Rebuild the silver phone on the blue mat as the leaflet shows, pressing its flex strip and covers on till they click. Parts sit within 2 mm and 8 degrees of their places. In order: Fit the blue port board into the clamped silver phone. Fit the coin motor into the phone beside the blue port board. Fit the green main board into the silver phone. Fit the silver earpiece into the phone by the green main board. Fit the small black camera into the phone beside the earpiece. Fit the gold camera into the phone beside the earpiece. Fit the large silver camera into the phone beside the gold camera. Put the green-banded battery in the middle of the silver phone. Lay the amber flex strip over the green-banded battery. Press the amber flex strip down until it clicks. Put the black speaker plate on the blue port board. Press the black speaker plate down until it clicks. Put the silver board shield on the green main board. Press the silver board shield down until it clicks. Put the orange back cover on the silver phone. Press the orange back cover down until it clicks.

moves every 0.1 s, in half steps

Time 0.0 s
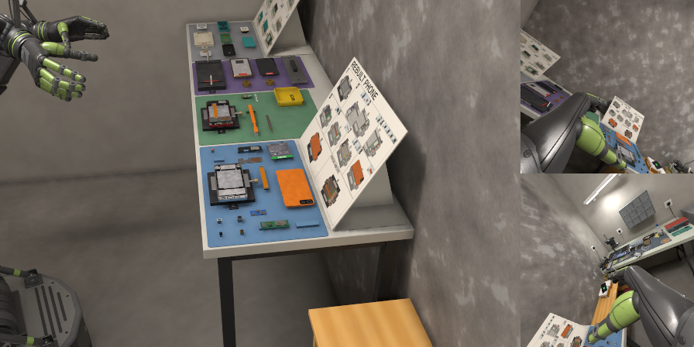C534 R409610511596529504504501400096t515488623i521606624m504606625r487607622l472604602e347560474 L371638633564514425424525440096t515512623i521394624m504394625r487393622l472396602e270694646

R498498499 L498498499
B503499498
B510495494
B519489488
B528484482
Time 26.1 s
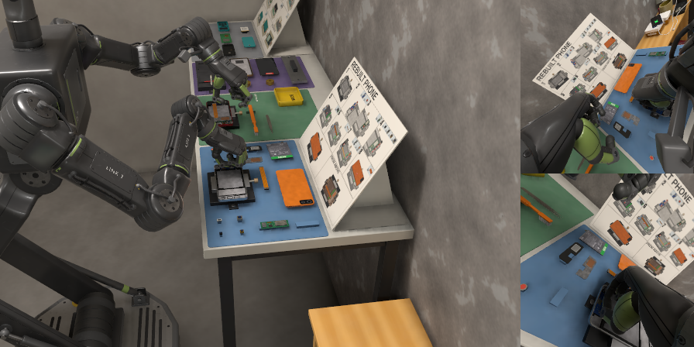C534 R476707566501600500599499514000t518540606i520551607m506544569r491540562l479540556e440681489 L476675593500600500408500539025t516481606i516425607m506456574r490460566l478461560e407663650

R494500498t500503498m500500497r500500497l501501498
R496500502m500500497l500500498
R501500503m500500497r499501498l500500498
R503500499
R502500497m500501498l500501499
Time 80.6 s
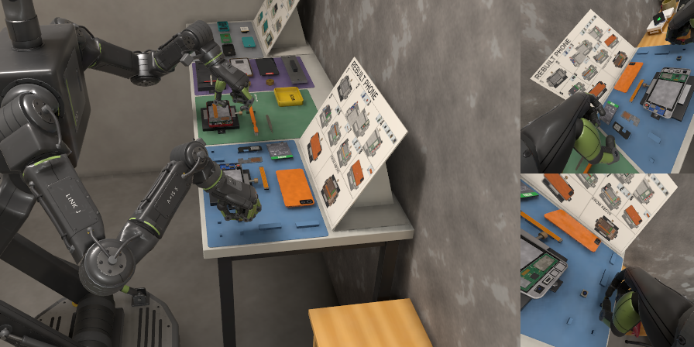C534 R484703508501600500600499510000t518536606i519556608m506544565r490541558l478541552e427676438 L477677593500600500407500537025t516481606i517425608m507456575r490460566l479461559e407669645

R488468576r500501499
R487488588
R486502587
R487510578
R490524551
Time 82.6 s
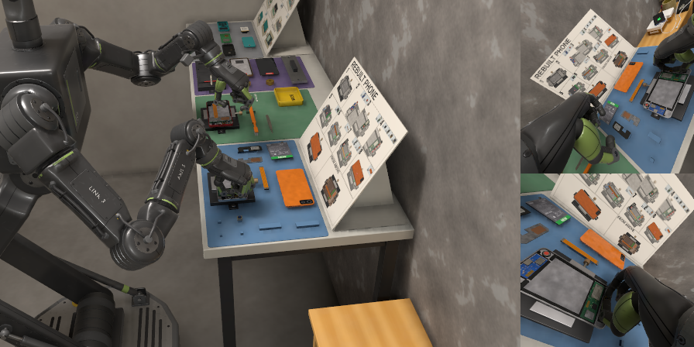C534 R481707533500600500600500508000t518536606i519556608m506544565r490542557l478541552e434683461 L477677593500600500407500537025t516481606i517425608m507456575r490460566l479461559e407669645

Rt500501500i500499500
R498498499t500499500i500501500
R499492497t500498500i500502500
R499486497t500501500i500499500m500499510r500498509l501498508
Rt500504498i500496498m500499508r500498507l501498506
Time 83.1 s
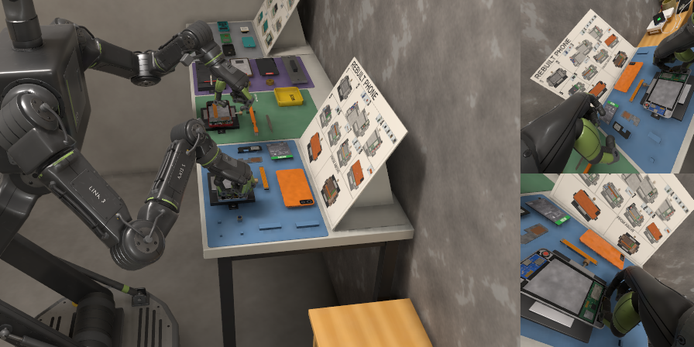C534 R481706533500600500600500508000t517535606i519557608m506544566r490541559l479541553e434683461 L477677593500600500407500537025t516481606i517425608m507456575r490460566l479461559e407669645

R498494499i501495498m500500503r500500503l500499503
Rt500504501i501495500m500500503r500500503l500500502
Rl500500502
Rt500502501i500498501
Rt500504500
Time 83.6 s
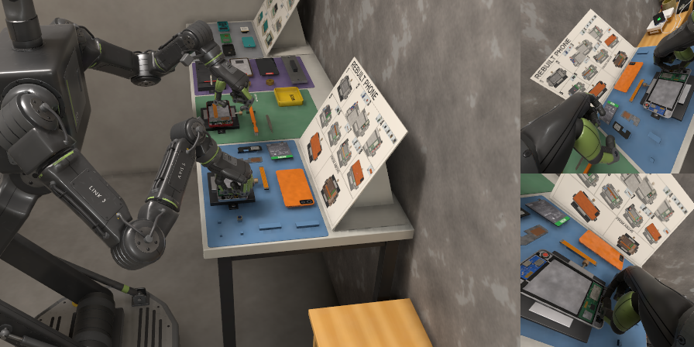C534 R481706533500600500600500508000t517540607i519552608m506543574r490540566l479539559e434683461 L477677593500600500407500537025t516481606i517425608m507456575r490460566l479461559e407669645

R498502499t500502498i500497498m500501499r500500499l500500499
R498504499m500500497r500500497l500500498
R497504501t501502498i501496498l500500497
Rm500500497r500500497
Rm500500497l500501498
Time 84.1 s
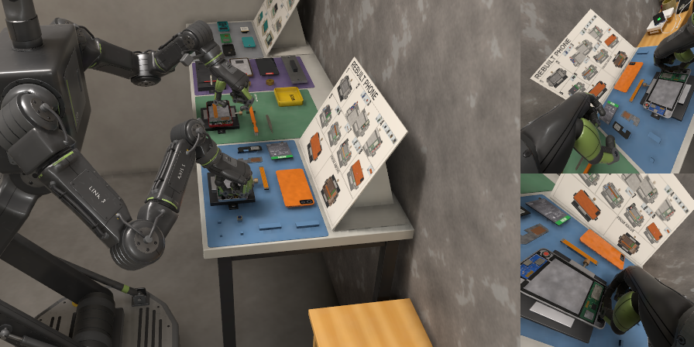C534 R481707533500600500600500508000t517540606i520551608m506543571r491540563l479539557e434683461 L477677593500600500407500537025t516481606i517425608m507456575r490460566l479461559e407669645

R499498497t500504498i500496498m500500497r500501498l500501498
R501500496m500500497r500500497l501501498e503494492
R497500493m500500497l501501498
R495498497t501504498m500500497r499500497l500501498
R492498502m500501498r499501498l500501498
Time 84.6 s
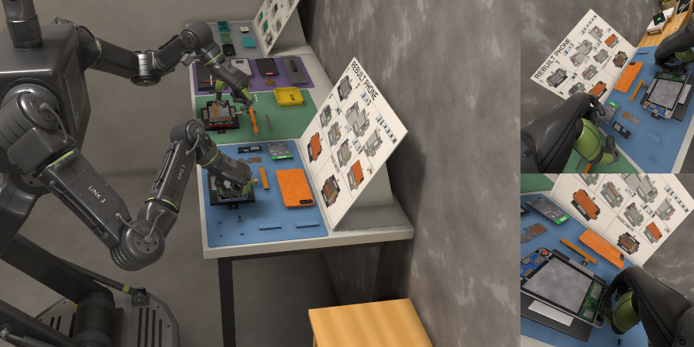C534 R480707532500600500600500508000t517540606i519551608m507543567r490540560l479541554e434683460 L477677593500600500407500537025t516481606i517425608m507456575r490460566l479461559e407669645

R495498504m500501498
R501500503r500501499
R504500501r500501499
R505498496t501502499i501498499
R500498493t501503498i501497498m500500501r500501500l500499501
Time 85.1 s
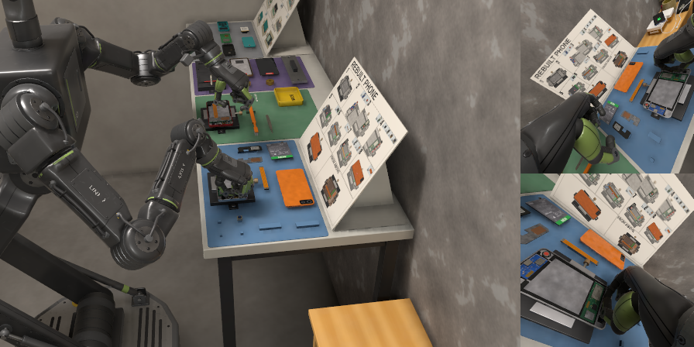C534 R481707533500600500600500508000t517540606i519551608m507544565r490541558l479541553e435683460 L477677593500600500407500537025t516481606i517425608m507456575r490460566l479461559e407669645

R494500494t501503499r500500501
R494500498
R497498501t500504498i500496498
Ri500497498r500501499l501500499
Rt500502499i500498499r500501500l501500500
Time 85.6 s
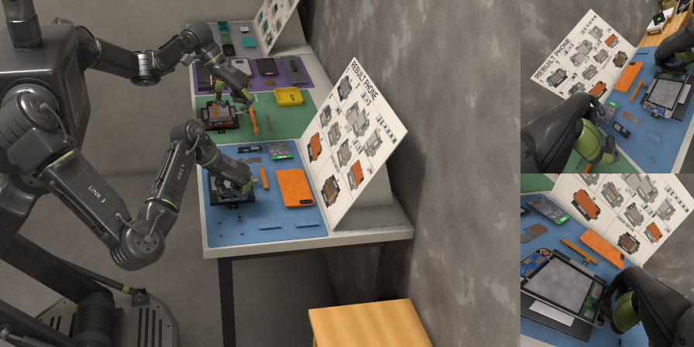C534 R480707533500600500600500508000t517540606i519551607m507544566r490542558l479541553e434683460 L477677593500600500407500537025t516481606i517425608m507456575r490460566l479461559e407669645

Rm500500501r500500501
Rt501503499i501497499l500500501
hold
R498492499
R498486499500498500500
R499482497501490498500t500500499i500500499m500499502r500500502l500500501
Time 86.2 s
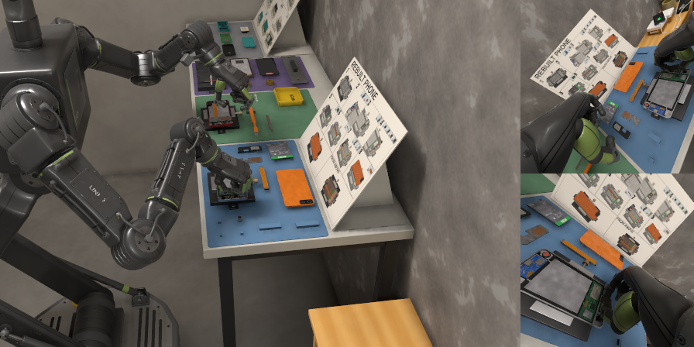C534 R480705533500600500600500510000t518540606i520551608m507544567r490542560l478540554e435682460 L477677593500600500407500537025t516481606i517425608m507456575r490460566l479461559e407669645

R503482492501482498500t500496500i499506500m500499505l501499504
R503480488500472500500t500493500i499510500m500500506l500499504
R504480486500466500500i499509500m500500506r500500502l500500503
R504486486500464500500i499505500r500500502l500500502
R504492486500464500500t500498500i499502500
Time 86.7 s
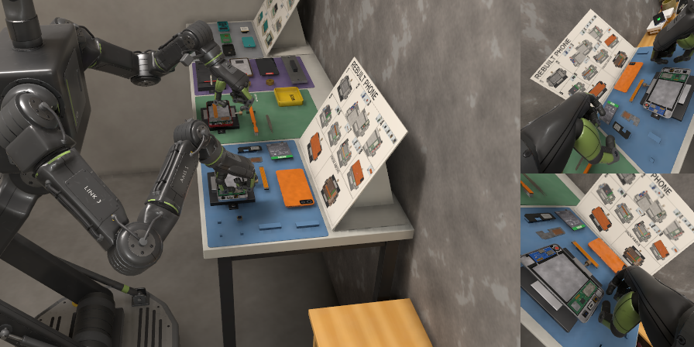C534 R482701530500600500592500538004t518533606i519561608m507544574r490541563l478540558e435678452 L477677593500600500407500537025t516481606i517425608m507456575r490460566l479461559e407669645

R504496486500462500500r500500502
R504498486500462500500
R507498486501464498500
R507498486501464498500r500499501
R504498486500464500500
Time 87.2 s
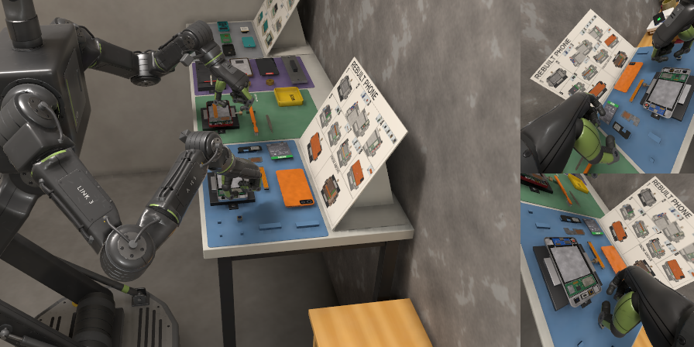C534 R484701526501600500573499568005t518533606i518561608m507544574r490541565l478540559e434672443 L477677593500600500407500537025t516481606i517425608m507456575r490460566l479461559e407669645

R504498486500464500500r500499501
R504498486500464500500
R504496486500462500500
R504498486500462500500
R506498487500464500500
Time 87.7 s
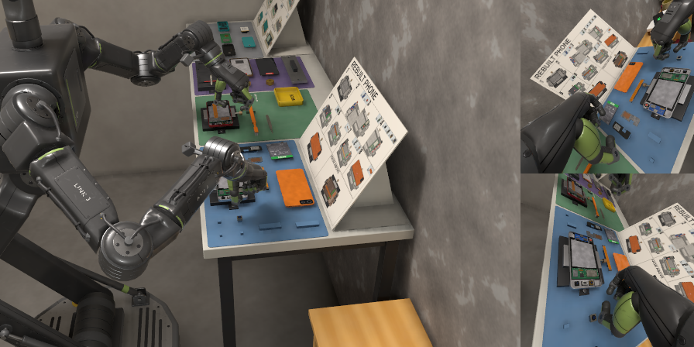C534 R486701522500600500545500589005t518533606i518561608m507544574r490540566l479540559e435667438 L477677593500600500407500537025t516481606i517425608m507456575r490460566l479461559e407669645

R506498487500464500500
R504498486500464500500
R504500486500462500500
R503504488500462500500
R505510489500464500500
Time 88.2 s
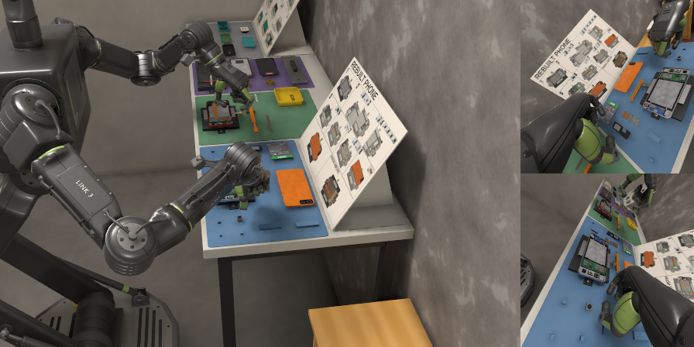C534 R487702519500600501511499599005t518533606i518561608m507544574r490540566l479540559e438664439 L477677593500600500407500537025t516481606i517425608m507456575r490460566l479461559e407669645

R506516487500466500500
R503516488500472500500
R501514491500480500500
R501508496498490499500
R498502499498496499500
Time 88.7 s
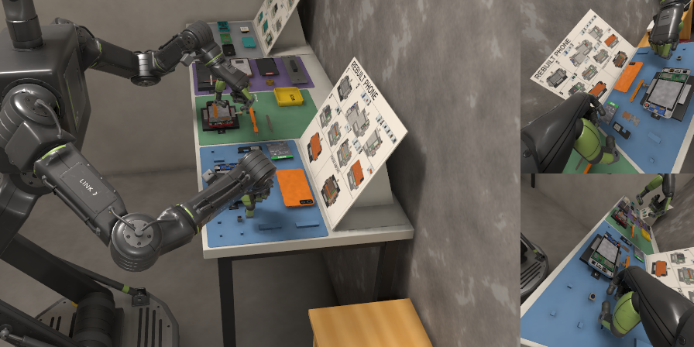C534 R489706517499600500492500600005t518533606i518561608m507544574r490540566l479540559e440664442 L477677593500600500407500537025t516481606i517425608m507456575r490460566l479461559e407669645

hold
hold
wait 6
R487504498
R475512498
R472514498
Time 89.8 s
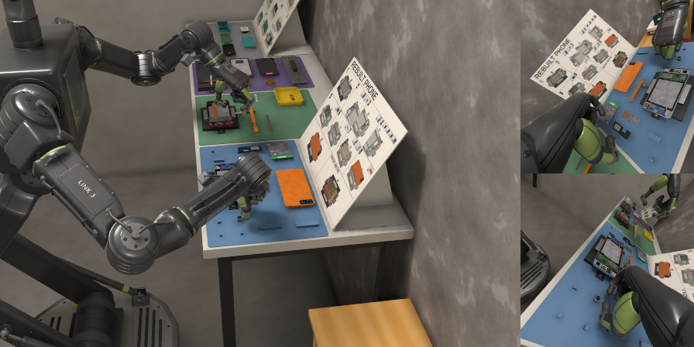C534 R485708517499600500491500600005t518533606i518561608m507544574r490540566l479540559e438665441 L477677593500600500407500537025t516481606i517425608m507456575r490460566l479461559e407669645

R477514499
R487514498
R494514498
R498508499
hold
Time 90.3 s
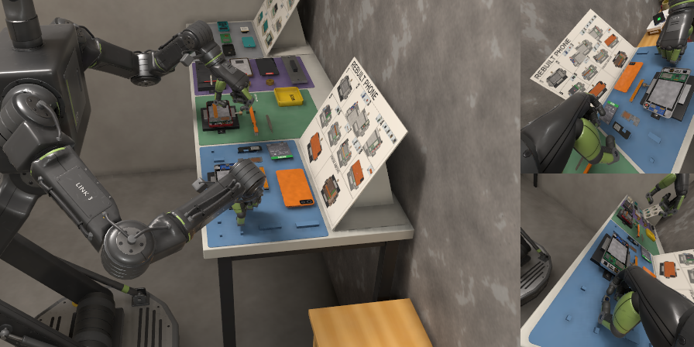C534 R483711516499600500491500600005t518533606i518561608m507544574r490540566l479540559e436667439 L477677593500600500407499537025t516481606i517425608m507456575r490460566l479461559e407669645

hold
R497498501t500505500i500495500
hold
Ri501495500
Rt500499500i500499499
Rt501501498i501496497m500500498r500500499l500500499
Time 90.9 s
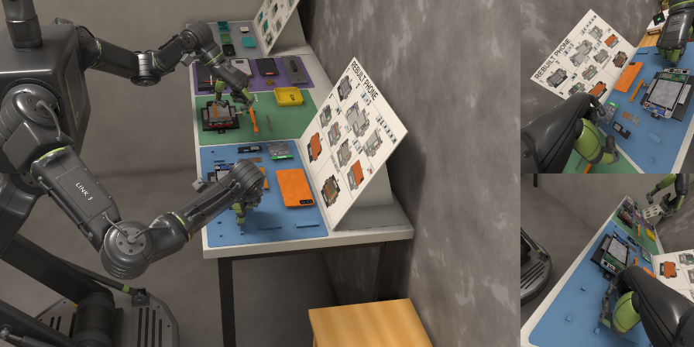C534 R483711516499600500491500600001t517535607i518559609m507544574r490540566l479540559e436667439 L477677593500600500407500537025t516481606i517425608m507456575r490460566l479461559e407669645

Rt501502497m500500497r500500497l500500497
Rt501504497i501496498m500500497l501500497
Rm500500497r500500497
Rt500504498m500500497r500500497l501501498
Rm500500497l500500498
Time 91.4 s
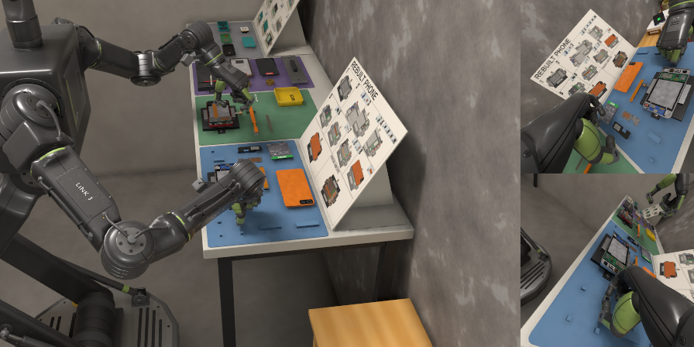C534 R483711516499600500491500600002t518534606i519558608m507544570r490540562l479540556e436667439 L477677593500600500407500537025t516481606i517425608m507456575r490460566l479461559e407669645

Rm500500497r500500497l500500498
Rm500500497l500500498
R498494499
R499486502m500500497r499501499l500501499
R499470504
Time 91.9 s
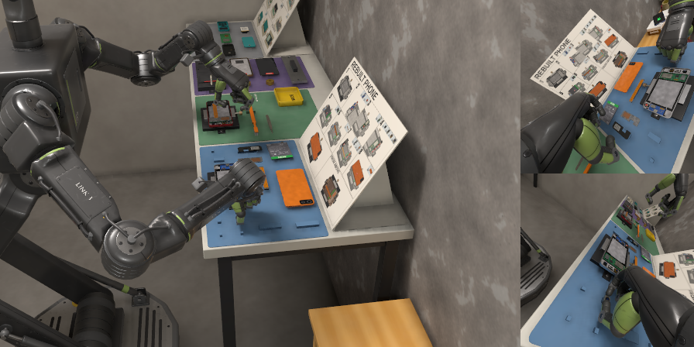C534 R483710516499600500492500600002t518534606i519558608m507544566r490540559l479540553e436666439 L477677593500600500407500537025t516481606i517425608m507456575r490460566l479461559e407669645

R499458512
R499454531501500498500m500501499r500501499l500501499
R502458552502500494500
R503474567501498491500e531496537
R504494570501498491500
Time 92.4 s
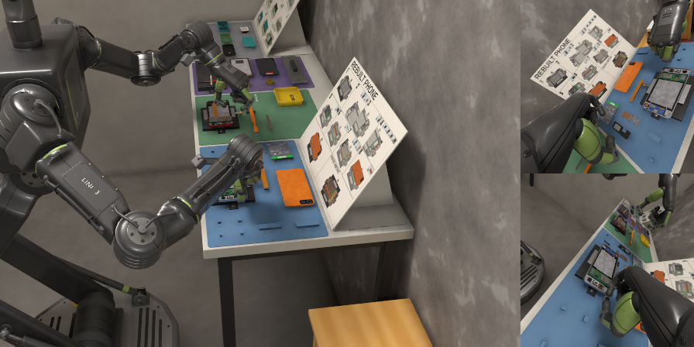C534 R484701527503600501491499600002t518534606i519558608m507545564r490542558l478542552e442664445 L477677593500600500407500537025t516481606i517425608m507456575r490460566l479461559e407669645

R501516549
R500528522
R498522506
hold
R497500498
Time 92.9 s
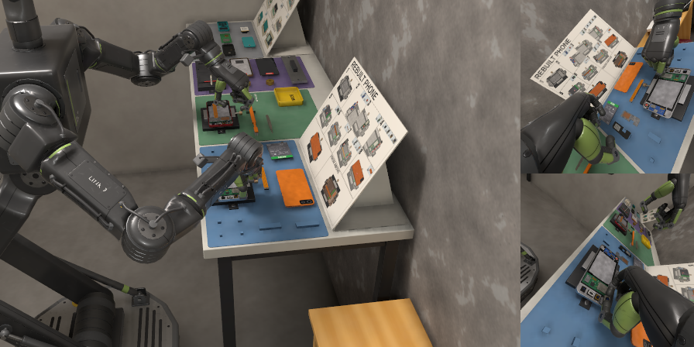C534 R484705534505600501491499600002t518534606i519558608m507545564r490542558l478542552e443667450 L477677593500600500407500537025t516481606i517425608m507456575r490460566l479461559e407669645

hold
hold
hold
R501502498
R501506498
R499508497
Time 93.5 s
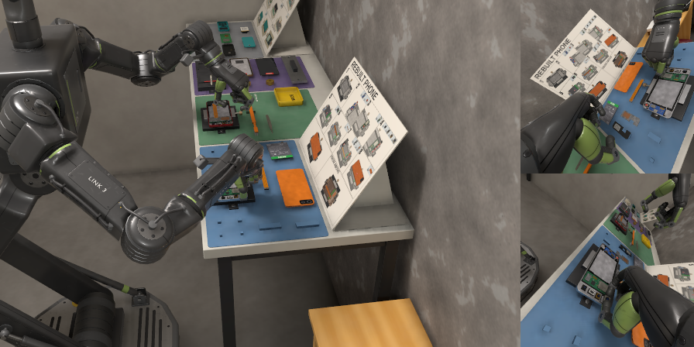C534 R485706534505600501491499600002t518534606i519558608m507545564r490542558l478542552e443667450 L477677593500600500407500537025t516481606i517425608m507456575r490460566l479461559e407669645

hold
R498502499
R499500502
R498500503
R498500503
